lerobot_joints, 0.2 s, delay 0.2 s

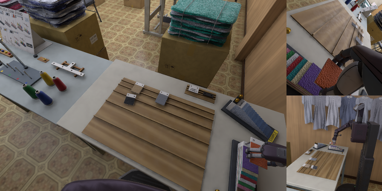R joints 52 91 -87 97 131 -48 -101, 325 -385 891, 7 -4 -100, 21 98 -3, 54, tips 13 6 105, 20 73 106, 5 73 105, -9 36 47, -18 35 43. Torso joints 726. Base. Head 15 54. Camera 120 15 1437, 56 16 -81, 26 -96 0
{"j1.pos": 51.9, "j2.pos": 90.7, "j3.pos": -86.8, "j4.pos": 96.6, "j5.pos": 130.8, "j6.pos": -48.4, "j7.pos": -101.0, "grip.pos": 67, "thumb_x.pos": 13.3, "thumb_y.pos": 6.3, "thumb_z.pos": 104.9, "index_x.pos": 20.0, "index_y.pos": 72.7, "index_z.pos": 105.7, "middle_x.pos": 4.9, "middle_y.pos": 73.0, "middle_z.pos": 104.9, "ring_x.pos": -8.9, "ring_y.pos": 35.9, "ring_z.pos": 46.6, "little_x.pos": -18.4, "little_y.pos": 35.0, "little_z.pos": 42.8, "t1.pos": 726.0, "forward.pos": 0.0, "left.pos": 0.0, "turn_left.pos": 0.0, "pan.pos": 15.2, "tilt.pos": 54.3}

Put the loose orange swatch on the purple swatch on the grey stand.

{"j1.pos": 51.2, "j2.pos": 89.9, "j3.pos": -87.4, "j4.pos": 95.0, "j5.pos": 131.8, "j6.pos": -47.9, "j7.pos": -102.9, "grip.pos": 49, "thumb_x.pos": 12.8, "thumb_y.pos": 14.4, "thumb_z.pos": 104.7, "index_x.pos": 19.4, "index_y.pos": 68.7, "index_z.pos": 105.7, "middle_x.pos": 4.9, "middle_y.pos": 69.0, "middle_z.pos": 104.6, "ring_x.pos": -9.1, "ring_y.pos": 36.1, "ring_z.pos": 46.3, "little_x.pos": -17.9, "little_y.pos": 34.5, "little_z.pos": 43.3, "t1.pos": 726.0, "forward.pos": 0.1, "left.pos": 0.2, "turn_left.pos": 0.0, "pan.pos": 15.2, "tilt.pos": 54.3}
